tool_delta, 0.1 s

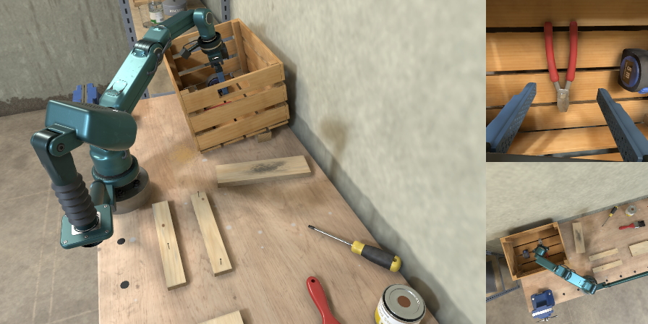R -78 554 1048, 17 97 16, -23 -11 97, 80. Camera 682, -2 64 77, 100 3 0

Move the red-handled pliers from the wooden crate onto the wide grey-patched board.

R501498515510495488500
